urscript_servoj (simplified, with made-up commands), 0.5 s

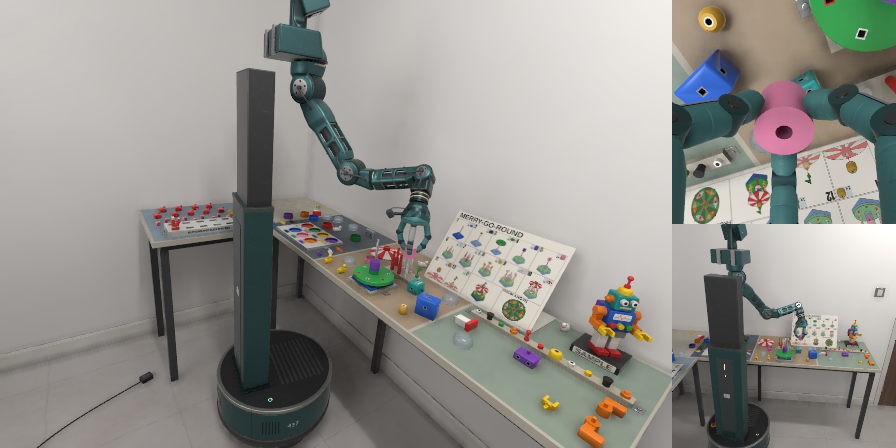R joints 54 32 71 -40 -94 -105, 311 -433 988, 0 0 -100, 70 71 0, 31, tips 0 -23 151, 20 11 151, -22 13 151. Torso joints 831. Base. Camera -388 -1226 1391, 44 84 -32, 90 -43 9
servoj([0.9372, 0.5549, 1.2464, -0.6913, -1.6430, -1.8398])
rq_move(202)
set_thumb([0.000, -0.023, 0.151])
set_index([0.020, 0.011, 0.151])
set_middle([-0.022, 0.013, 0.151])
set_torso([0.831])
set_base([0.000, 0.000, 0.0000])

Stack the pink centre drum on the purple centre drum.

servoj([0.8987, 0.2896, 1.8374, -0.6707, -1.7845, -2.1834])
rq_move(228)
set_thumb([0.000, -0.004, 0.142])
set_index([-0.004, -0.002, 0.137])
set_middle([0.003, -0.002, 0.137])
set_base([0.000, 0.000, -0.0001])
